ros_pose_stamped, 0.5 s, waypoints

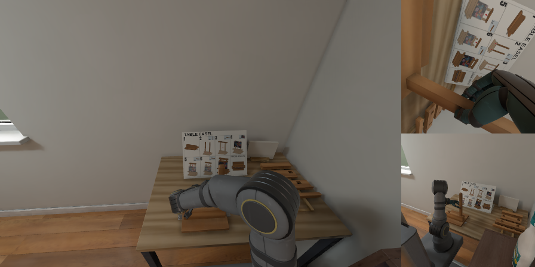R 399 51 168, -2 -90 -43, 100 3 -9, 14, tips 12 25 104, 18 51 106, 3 52 105. Base. Camera 29 154 714, 84 -5 -53, -5 -100 0
pose: {position: {x: 0.3989, y: 0.0513, z: 0.1678}, orientation: {x: 0.573, y: 0.623, z: -0.398, w: 0.353}}
gripper: {position: 0.0139}
thumb: {thumb_x: 0.0124, thumb_y: 0.0250, thumb_z: 0.1044}
index: {index_x: 0.0180, index_y: 0.0506, index_z: 0.1059}
middle: {middle_x: 0.0034, middle_y: 0.0524, middle_z: 0.1046}
base: {forward: 0.0000, left: 0.0000, turn_left: 0.000}

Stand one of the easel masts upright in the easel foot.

pose: {position: {x: 0.3970, y: 0.0511, z: 0.1542}, orientation: {x: 0.573, y: 0.623, z: -0.397, w: 0.353}}
gripper: {position: 0.0171}
thumb: {thumb_x: 0.0123, thumb_y: 0.0227, thumb_z: 0.1044}
index: {index_x: 0.0180, index_y: 0.0526, index_z: 0.1058}
middle: {middle_x: 0.0033, middle_y: 0.0545, middle_z: 0.1047}
base: {forward: 0.0000, left: 0.0001, turn_left: 0.000}
